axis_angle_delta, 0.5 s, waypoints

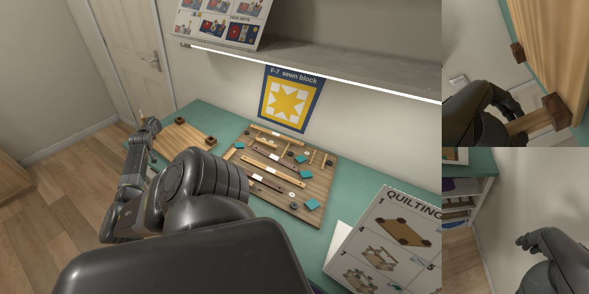R 277 -376 204, -25 4 -97, 95 -16 -26, 96, tips 15 -12 123, 21 106 124, 4 106 125, -13 107 122, -28 104 102. L -213 825 93, -55 76 -34, -81 -59 0, 17, tips 15 -29 124, 23 -62 125, 7 -62 125, -10 -43 56, -22 -42 51. Base. Head 79 44. Camera 4 81 621, 14 71 -69, 98 -19 0

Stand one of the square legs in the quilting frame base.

left position: 0.0 0.0 -0.6; gripper: 0.2; thumb: 0.2 -1.5 -0.5; index: -0.1 0.9 -0.3; middle: -0.1 0.7 -0.3; ring: 0.0 0.0 0.0; little: 0.0 0.0 0.0
base: 0.0 0.0 0.0
